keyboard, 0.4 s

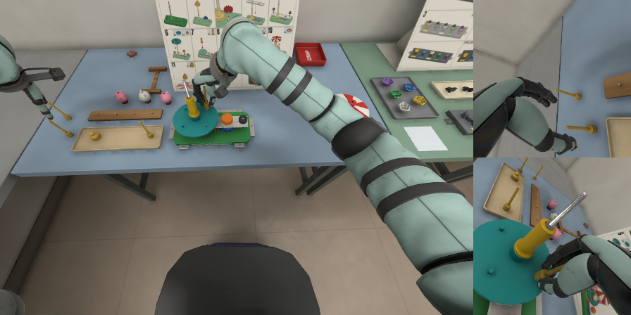R -85 354 366, -4 100 -2, -85 -2 52, 11, tips 12 28 105, 20 52 106, 5 50 106. L -507 329 322, -20 97 -16, 70 2 -72, 57, tips 13 -5 104, 20 -72 105, 5 -77 105. Base. Head 1 46. Camera 439, 0 88 47, 100 0 0

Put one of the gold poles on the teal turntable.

R> d11 r68 z16 thumb 0 -8 0 index 0 7 0 middle 0 9 0 L> a12 f9 s8 i8 q10 l7 x25 thumb 0 -7 0 index 0 8 0 middle 0 11 0
